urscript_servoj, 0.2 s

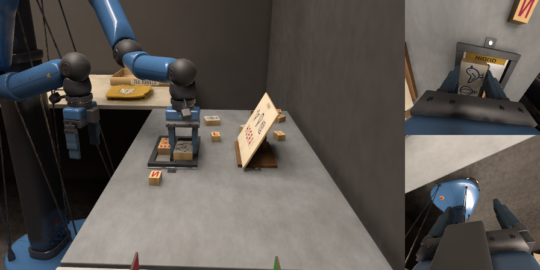R joints 8 -28 137 0 -109 -8, 255 -240 62, 0 0 -100, 0 -100 0, 94. L joints -39 35 59 0 -94 140, 512 -138 42, 0 0 -100, -98 -19 0, 54. Torso joints 692. Base. Camera 770 -1039 439, -20 91 -35, 98 22 1
servoj([0.1380, -0.4837, 2.3858, -0.0007, -1.9019, -0.1392]) # right
rq_move(0) # right
servoj([-0.6859, 0.6151, 1.0234, -0.0022, -1.6412, 2.4441]) # left
rq_move(108) # left
set_torso([0.692])
set_base([0.000, 0.000, 0.0000])

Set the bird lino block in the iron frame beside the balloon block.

servoj([0.1382, -0.4798, 2.3825, -0.0007, -1.9039, -0.1393]) # right
servoj([-0.6840, 0.6213, 0.9833, -0.0019, -1.6073, 2.4423]) # left
rq_move(138) # left
set_base([0.000, 0.000, -0.0001])
